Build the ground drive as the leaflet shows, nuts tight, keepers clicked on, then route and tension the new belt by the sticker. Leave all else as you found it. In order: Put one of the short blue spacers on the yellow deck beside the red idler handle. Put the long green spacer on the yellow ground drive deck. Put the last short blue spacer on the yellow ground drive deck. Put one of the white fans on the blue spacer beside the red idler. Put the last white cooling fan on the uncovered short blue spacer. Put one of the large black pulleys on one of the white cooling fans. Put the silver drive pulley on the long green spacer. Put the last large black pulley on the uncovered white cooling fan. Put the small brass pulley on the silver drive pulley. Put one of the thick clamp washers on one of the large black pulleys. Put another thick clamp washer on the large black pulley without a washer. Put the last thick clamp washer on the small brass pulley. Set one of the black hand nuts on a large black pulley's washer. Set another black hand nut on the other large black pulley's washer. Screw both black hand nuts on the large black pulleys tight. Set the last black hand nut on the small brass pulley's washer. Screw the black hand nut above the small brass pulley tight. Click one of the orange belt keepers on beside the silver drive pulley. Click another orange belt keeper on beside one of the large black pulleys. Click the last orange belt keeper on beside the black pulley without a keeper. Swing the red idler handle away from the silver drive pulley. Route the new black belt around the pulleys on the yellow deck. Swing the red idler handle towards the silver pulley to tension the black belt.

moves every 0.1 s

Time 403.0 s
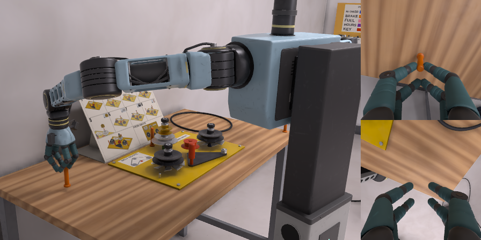C518 R603613662500600499518501598028t519478631i519522631m481522631r481479631e654544606 L405631529500600501592500461009t519511631i519486631m481494629r481506628e450548472

hold
L502499499
L509499501
L518498504
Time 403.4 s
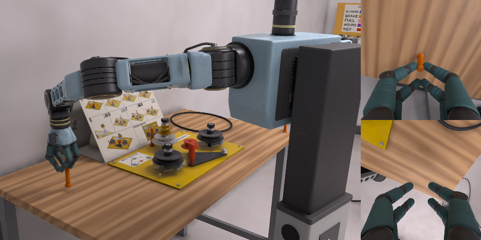C518 R603613662500600499518501598028t519478631i519522631m481522631r481479631e654544606 L407631529500600501592500461009t519511631i519486631m481494629r481506628e450548472

L534496507
L548494511
L558493513
L563493514
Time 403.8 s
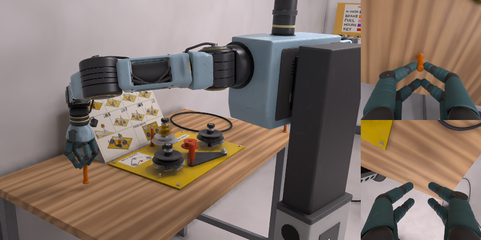C518 R603613662500600499518501598028t519478631i519522631m481522631r481479631e654544606 L423629533500600501592501461009t519511631i519486631m481494629r481506628e450547467

L566493514
L566493515
L567493515
L567493515e497497511
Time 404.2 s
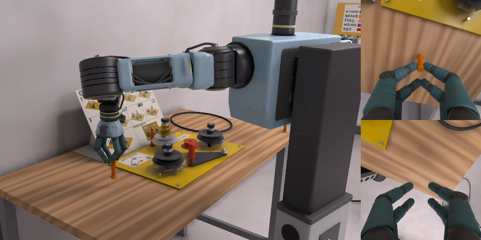C518 R603613662500600499518501598028t519478631i519522631m481522631r481479631e654544606 L442627537499600501592501461009t519511631i519486631m481494629r481506628e451547465

L567493515e497499516
L566492515e496499521
L564493514
L560494513
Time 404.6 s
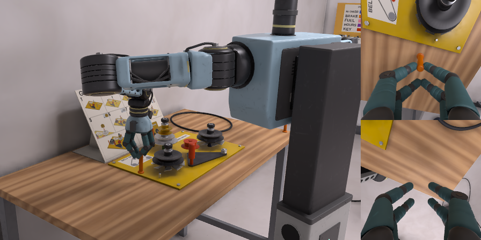C518 R603613662500600499518501598028t519478631i519522631m481522631r481479631e654544606 L468624543499600501592501461009t519511631i519486631m481494629r481506628e450546471

L549495510
L536496507
L520497503
hold
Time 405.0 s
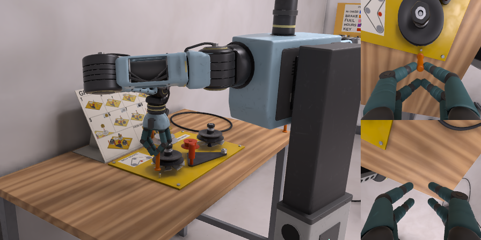C518 R603613662500600499518501598028t519478631i519522631m481522631r481479631e654544606 L479623545500600501592500461009t519511631i519486631m481494629r481506628e449547478

L502499499500500500500t500491496i500513495
L501500499
hold
L500500499
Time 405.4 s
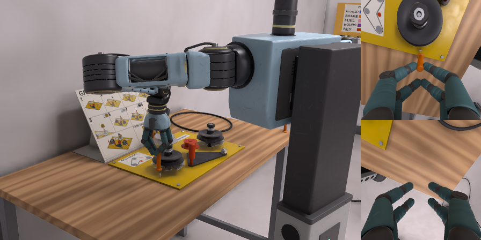C518 R603613662500600499518501598028t519478631i519522631m481522631r481479631e654544606 L480623546500600500592500461008t519511630i519486631m481494629r481506628e449547478

hold
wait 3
L499500498
hold
hold
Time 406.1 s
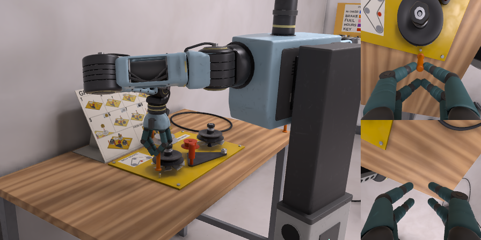C518 R603613662500600499518501598028t519478631i519522631m481522631r481479631e654544606 L479623545500600500592500461008t519511630i519486631m481494629r481506628e449547478

hold
L502502502
L503505506
L504508508500500501500
L504509508
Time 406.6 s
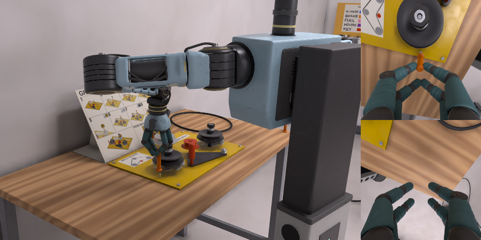C518 R603613662500600499518501598028t519478631i519522631m481522631r481479631e654544606 L480625547499600500592501461008t519511630i519486631m481494629r481506628e449548481

L503509505
L501508502
L500509500
L500510499
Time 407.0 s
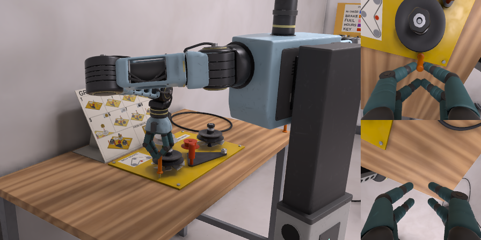C518 R603613662500600499518501598028t519478631i519522631m481522631r481479631e654544606 L481628549499600500592501461008t519511630i519486631m481494629r481506628e449549483

L500511498
L500511498
hold
hold
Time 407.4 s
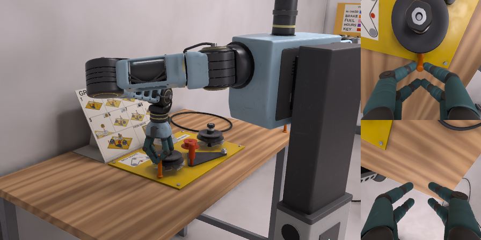C518 R603613662500600499518501598028t519478631i519522631m481522631r481479631e654544606 L481631549499600500592501461008t519511630i519486631m481494629r481506628e449551484

hold
L500500499
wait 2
Lt500496499i500507498m500503499r500497499
Lt500501500i500501500m500499500r500499500
Lt500502500i500498500m500498500r500502500
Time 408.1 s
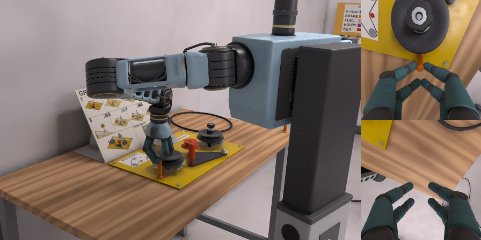C518 R603613662500600499518501598028t519478631i519522631m481522631r481479631e654544606 L481632549499600500592501461010t519511631i519485631m481493629r481507629e449551484

Lt500504500i500496500m500496500r500504500
Lt500508500i500492500m500491501r500510501
Lt500508500m500489502r500511502
Li500497500r500509502
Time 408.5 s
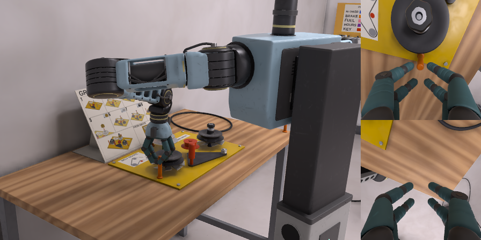C518 R603613662500600499518501598028t519478631i519522631m481522631r481479631e654544606 L481632549499600500592501461025t519520631i519478632m481484630r481516630e449551484

Lt500502500m500494501r500506501
hold
Lm500497500
Lr500501500
L500501498500500499500
